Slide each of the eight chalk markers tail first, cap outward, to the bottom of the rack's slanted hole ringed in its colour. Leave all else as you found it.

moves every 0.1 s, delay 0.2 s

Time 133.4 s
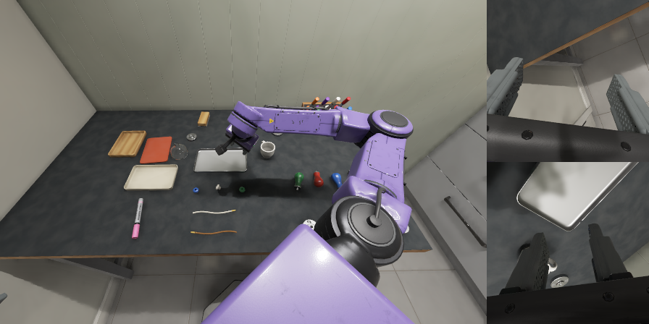C550 R494621367493590543418470548046e585574334 L369608261485583553577544453094e391580151 E460550

R434501463505479482500
R433501462505478484500
R432501461504478488500
R432502460504478490500e424491494
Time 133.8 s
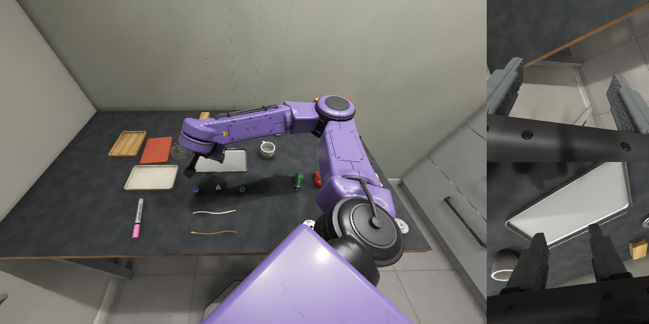C550 R472622355504588547404490526046e556571345 L369608261485583553577544453094e392580151 E460550

R432503459503479494500e429497488
R432504457502480496500e435501484
R433505454500482499500e439505480
R436506451499484501500e441510476
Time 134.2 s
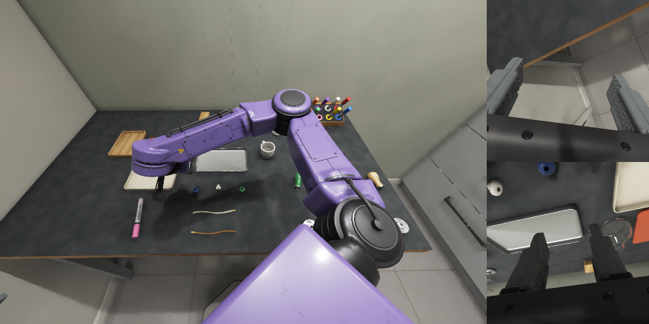C550 R452622343503586551400501504046e529567345 L369608261485583553577544453094e392580151 E460550

R440509447498487502500
R445512444498489503500
R452514446498492503500
R460514451
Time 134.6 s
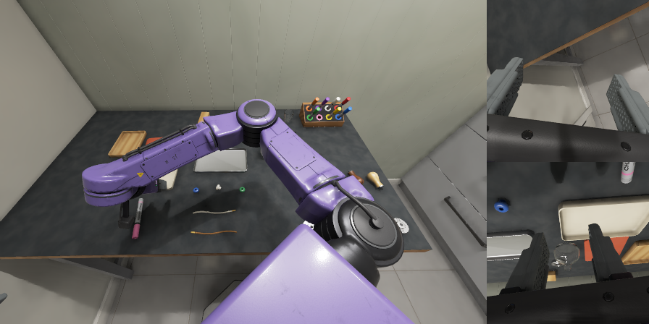C550 R428624325494586551401502484046e508569337 L369608261485583553577544453094e391580151 E460550

R471516462499497502500
R481518472
R491518483
R497515491
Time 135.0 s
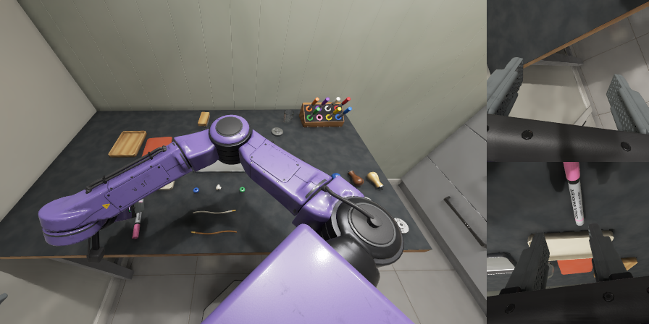C550 R415629309489586550402501478046e493572326 L369608261485583553577544453094e392580151 E460550

R500510497
hold
hold
R500500500
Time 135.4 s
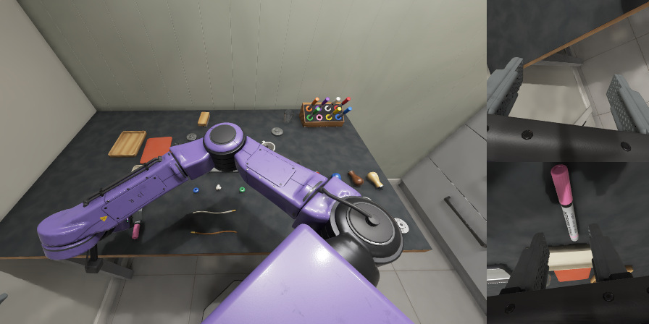C550 R413634306488586549402500478046e490575323 L369608261485583553577544453094e392580151 E460550

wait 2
R500508496
R500517493e498514497
R501526490499501499500
R501528489
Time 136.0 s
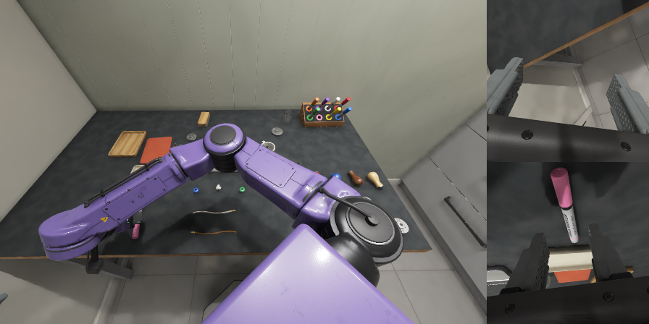C550 R413635305488586549403499478046e490576323 L369608261485583553577544453094e391580151 E460550

R501525491
R501519493500500500486
R501513495
R501508497
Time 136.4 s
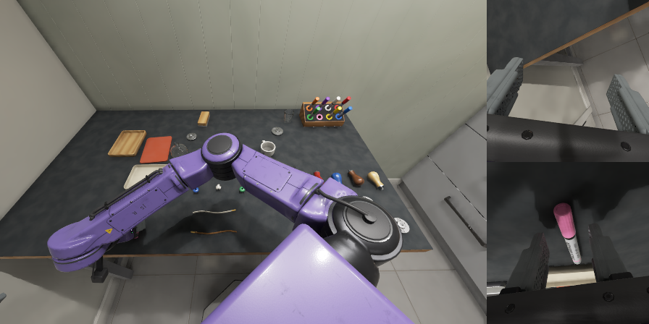C550 R414643302490587548402500479046e489581321 L369607261486583553577544453094e392580151 E460550

hold
hold
hold
R500500500500500500468
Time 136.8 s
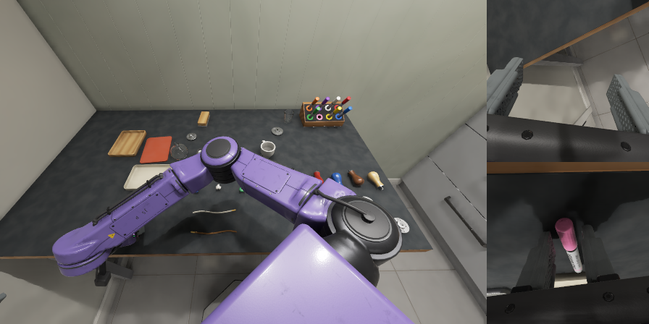C550 R414646301490587548402500479032e488583320 L369607261485583553577544453094e392580151 E460550

hold
hold
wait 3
R500491500
R501481500
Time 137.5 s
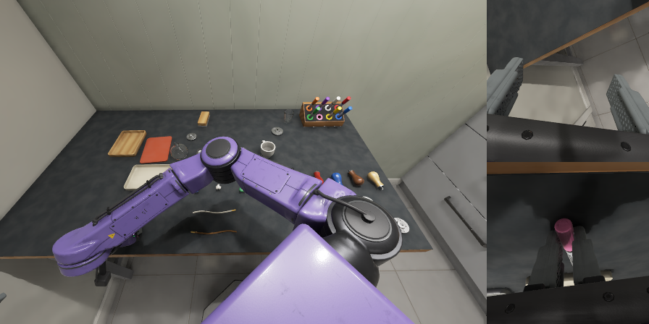C550 R414646301490587548402500479016e488583320 L369607261485583553577544453094e391580151 E460550

R503467504
R506457510500502501500
R512450524501505502500
R519449539502510504500e524472524
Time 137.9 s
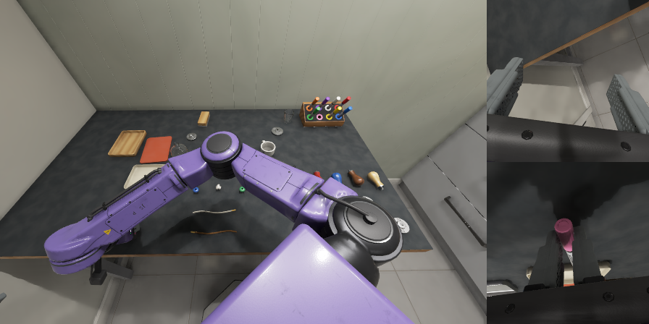C550 R414640302489587548402500478016e489580321 L369607261486583553577544453094e392580151 E460550

R527452551503515506500
R533457557504520509500
R541466559505526512500
R547474557507530515500
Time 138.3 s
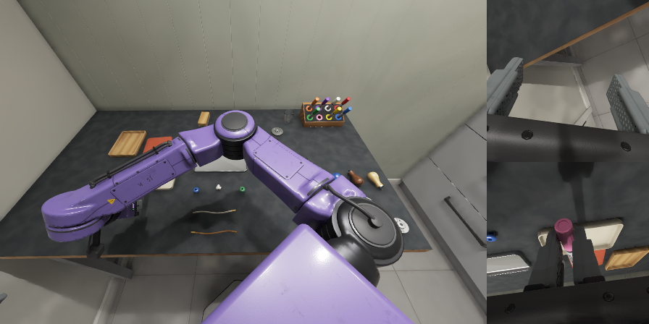C550 R419625312490586550401496487016e496571328 L369608261486583553577544453094e392580151 E460550

R553481555508534517500e549492526
R557486553509535520500e552498524
R559489551510536522500
R561492550511536523500
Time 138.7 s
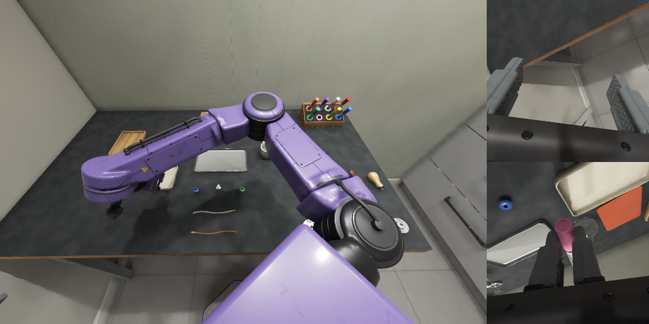C550 R436615333494580560405477522016e511565338 L369608261486583553577544453094e392580151 E460550

R562493548511535524500
R562494546512534525500
R563495545512533526500e560508506
R564495544513533527500e560511502
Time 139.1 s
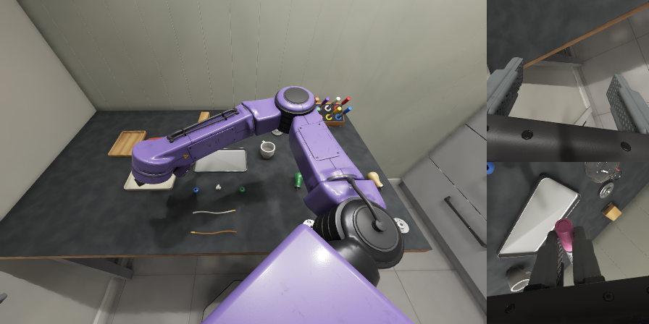C550 R453612348499573569427453549016e530565345 L369608261486583553577544453094e391580151 E460550

R565496543514532528500e563514498
R565496542515531529500e563513493
R566496541515529530500e564516487
R566496540516528531500e565516482
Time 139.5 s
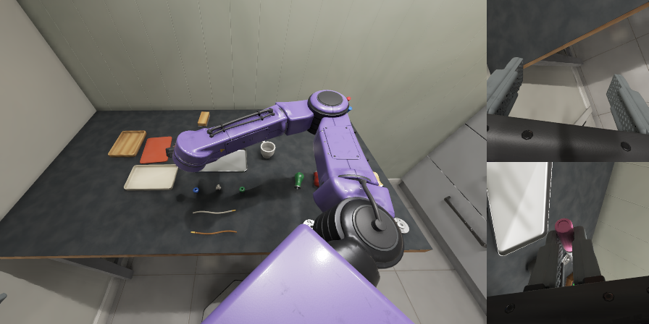C550 R477610364506562578473425561016e551568346 L369608261486583553577544453094e392580151 E460550

R566496539517527532500e564516477
R566496538518525532500
R566496537518524533500
R566495536518522533500
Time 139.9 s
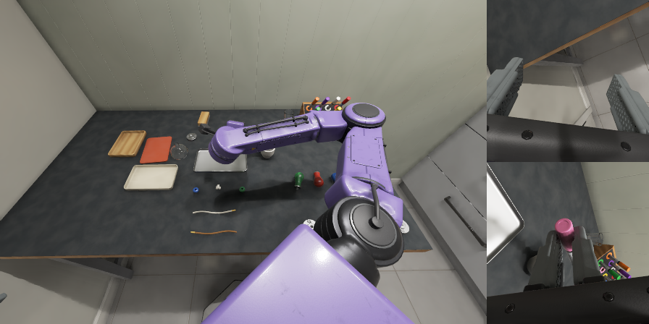C550 R499608377513550586521414547016e573573341 L369607261486583553577544453094e391580151 E460550

R565495534518521534500
R565495532519519534500
R564496530520518534500e539499461
R565496528520516534500e534497460
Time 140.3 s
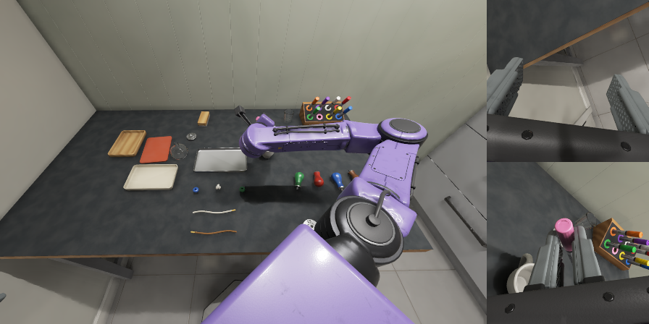C550 R521606390518538591562424519016e591576329 L369607261486583553577544453094e391580151 E460550

R565497527520515535500
R565497525521513535500
R566499523521512535500
R567501520521510534500
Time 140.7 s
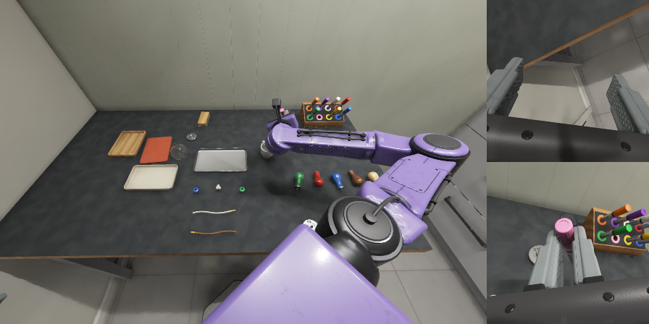C550 R543606399524524594588454490016e604576315 L369608261486583553577544453094e391580151 E460550

R570504516519509531500
R572508512518507528500
R573511510515505523500e513505463
R572513510512503518500e510505467
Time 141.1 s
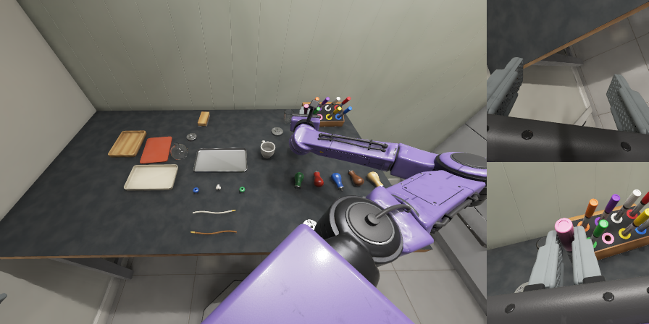C550 R565606406528512595596494472016e611577302 L369608261486583553577544453094e391580151 E460550

R564510516507502512500e505503481
R552506523504501507500
R535502529
R521500529
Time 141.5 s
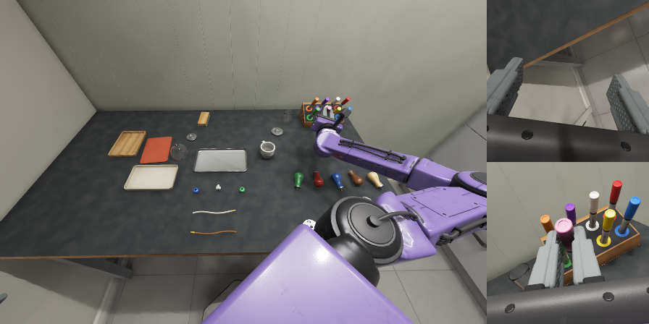C550 R589610411530505595594517470016e614579292 L369608261485583553577544453094e391580151 E460550

R509502523
R503504516
R500504508
hold
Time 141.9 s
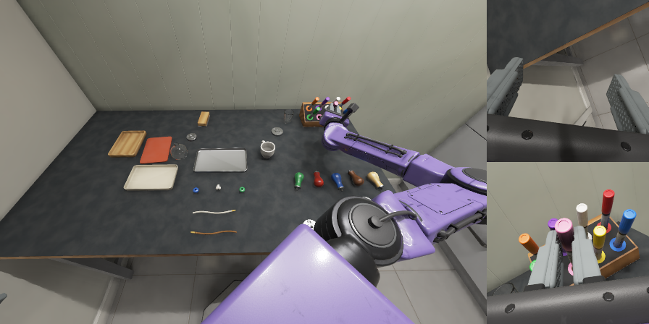C550 R596610419530504595593519469016e613580295 L369608261485583553577544453094e391580151 E460550

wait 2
R499500501
R498501503
R498502504
R498502505501500501500
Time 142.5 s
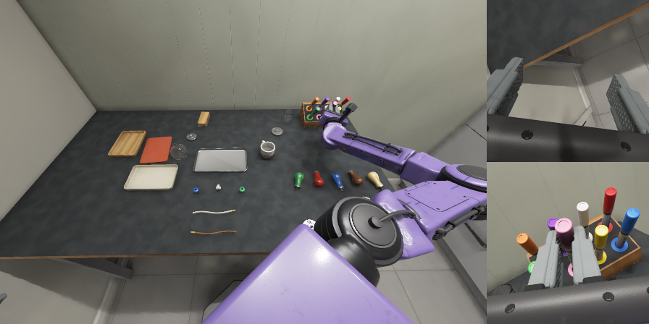C550 R596611421530504595593519469016e613580297 L369608261485583553577544453094e391580151 E460550

R498502504
R499504504
R499505503
R500506504
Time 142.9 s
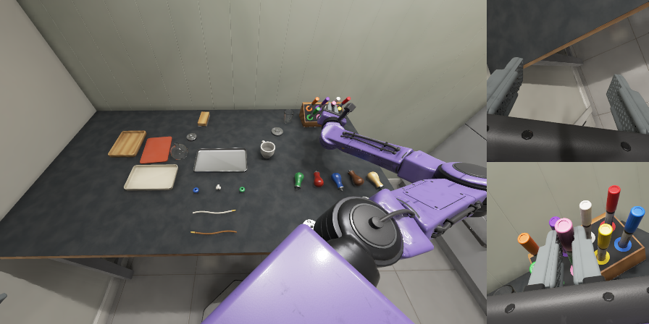C550 R596612422530504595593520470016e612580299 L369608261485583553577544453094e391580151 E460550

R500506503
R499506504500500500500
R499506504
R499506504
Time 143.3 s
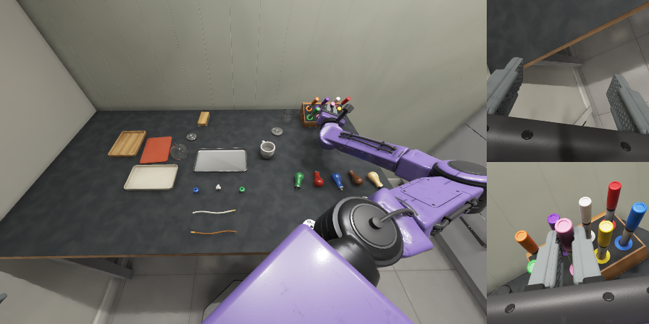C550 R596613424531504595593520469016e611581300 L369608261485583553577544453094e391580151 E460550

R499506503
R499506503
R500506503
R500506504
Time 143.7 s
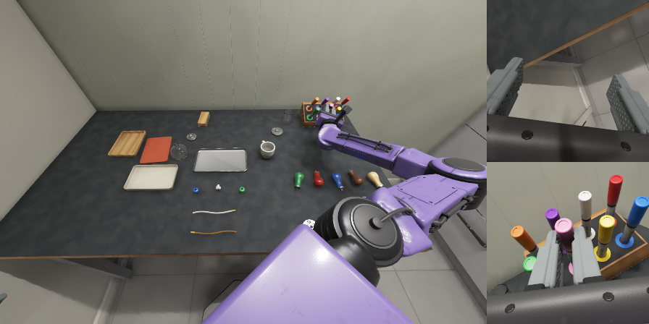C550 R596616425531504595593520469016e610581302 L369608261485583553577544453094e391580151 E460550

R499505504
R499505504
R499505503
R499506503
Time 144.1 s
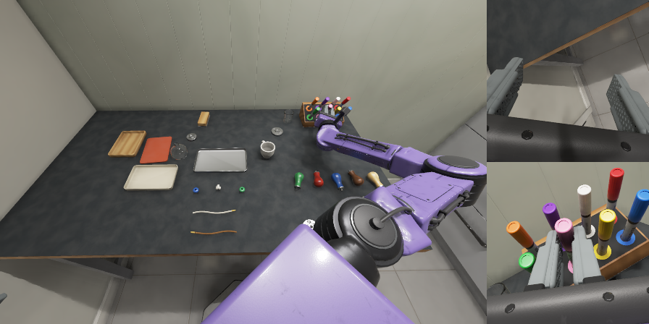C550 R596618426531504595593520469016e610581304 L369608261485583553577544453094e391580151 E460550

R499506504
R499506504
R499506504
R499506503
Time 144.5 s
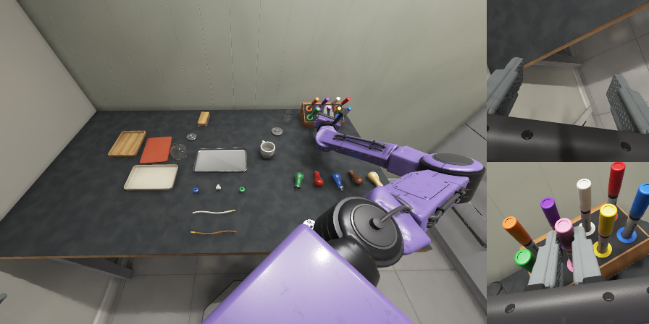C550 R595620427531504595593520469016e609581306 L369608261485583553577544453094e391580151 E460550

R499505503
hold
hold
hold
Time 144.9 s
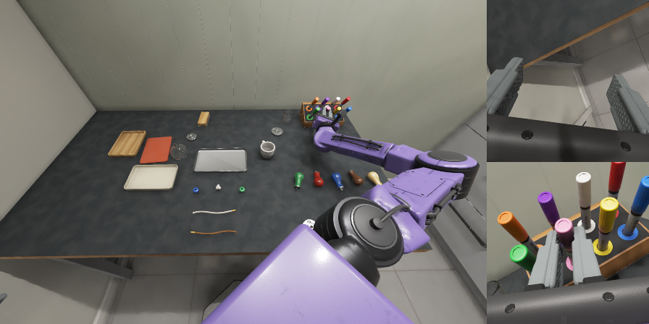C550 R595622428531504595593520469016e608581308 L369608261485583553577544453094e391580151 E460550

R500501501499499500514
R500500501
hold
hold
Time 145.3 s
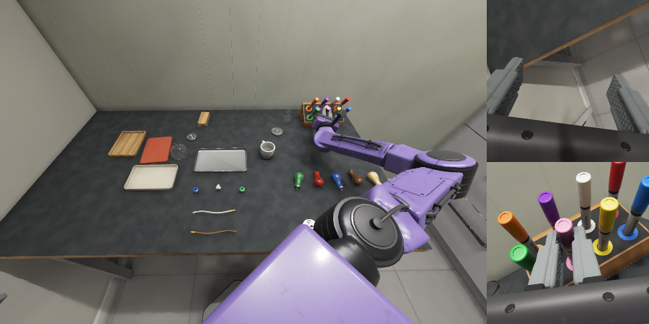C550 R595622428531504595593520469029e608581308 L369608261485583553577544453094e391580151 E460550

hold
hold
hold
R500500500
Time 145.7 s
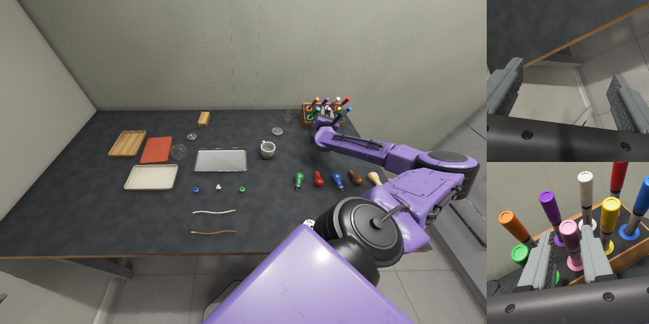C550 R595622428530504595593519470030e608581307 L369608261485583553577544453094e391580151 E460550

hold
hold
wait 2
R499496493
R497491485
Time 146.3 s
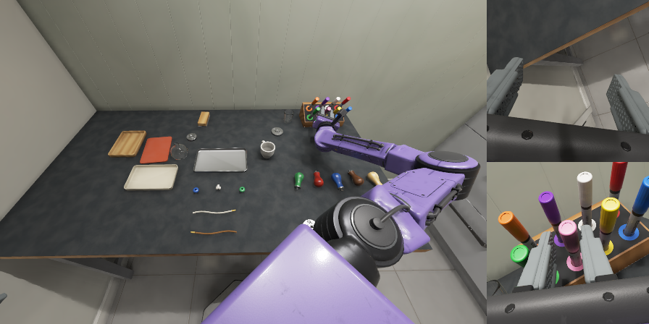C550 R595622428530504595593520470030e608581307 L369608261485583553577544453094e391580151 E460550

R495484474
R493478465
R488471455e515495459
R484468449501500500540
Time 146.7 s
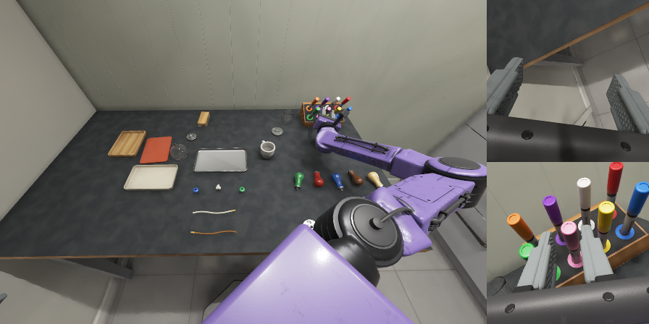C550 R594618423530504595593520469030e610581303 L369608261485583553577544453094e391580151 E460550

R482468450501500500540
R483471456501500500540
R486478466500500500526
R490484476
